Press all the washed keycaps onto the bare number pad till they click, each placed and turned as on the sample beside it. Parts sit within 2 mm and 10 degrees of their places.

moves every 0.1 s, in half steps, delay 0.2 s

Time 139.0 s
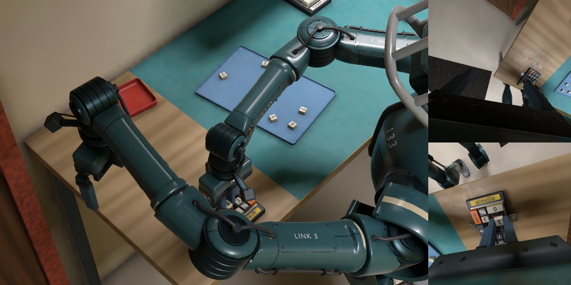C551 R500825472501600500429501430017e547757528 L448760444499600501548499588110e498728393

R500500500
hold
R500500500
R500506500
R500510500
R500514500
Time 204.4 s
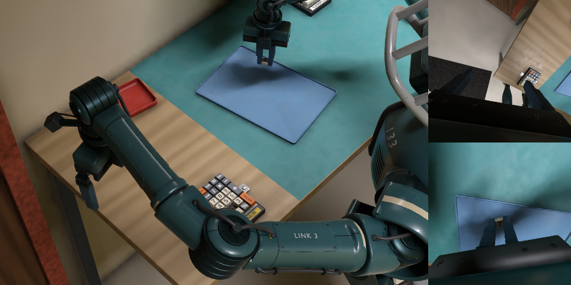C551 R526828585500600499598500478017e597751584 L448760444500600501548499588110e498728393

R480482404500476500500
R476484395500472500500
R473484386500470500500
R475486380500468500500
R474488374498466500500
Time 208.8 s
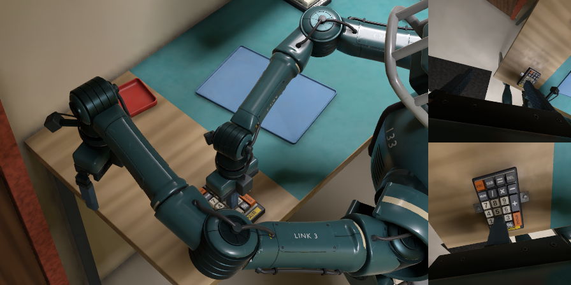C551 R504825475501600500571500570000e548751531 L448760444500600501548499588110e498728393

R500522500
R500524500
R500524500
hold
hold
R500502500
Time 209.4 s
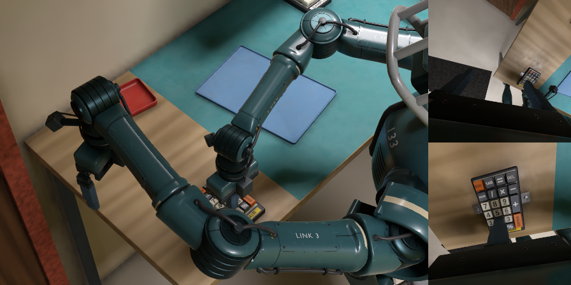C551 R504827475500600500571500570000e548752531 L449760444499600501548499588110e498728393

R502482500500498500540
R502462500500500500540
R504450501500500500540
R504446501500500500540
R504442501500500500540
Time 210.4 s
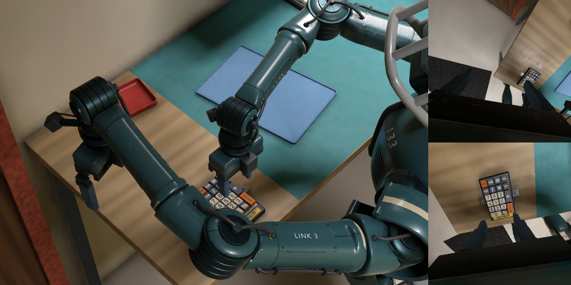C551 R506805475500600500571500571066e551740534 L448760444499600501548499588110e498728393

R504492501500500498535
R502500500
hold
hold
hold
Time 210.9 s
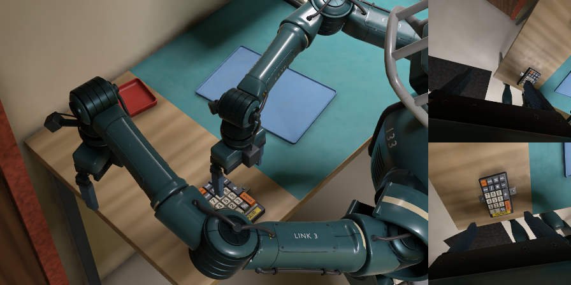C551 R506802475501600500571499571110e551738534 L448760444500600501548499588110e498728393

hold
hold
hold
hold
hold
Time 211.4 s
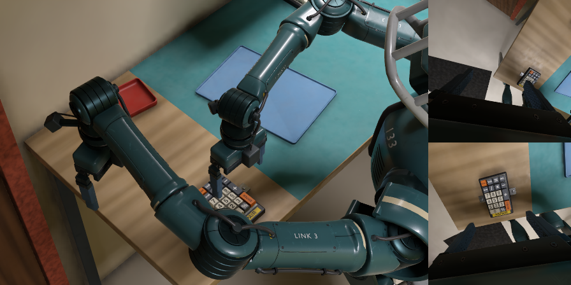C551 R506802475501600500571499570110e551739534 L448760444500600501548499588110e498728393

hold
hold
hold
hold
hold
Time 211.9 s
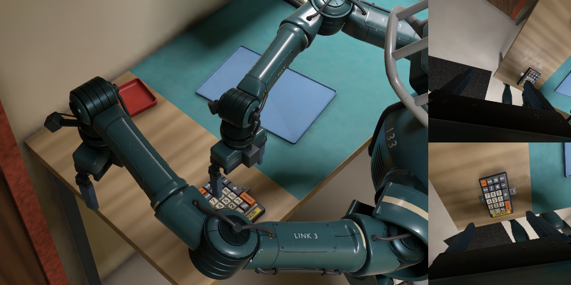C551 R506802475501600500571499570110e551739534 L448760444500600501548499588110e498728393

done
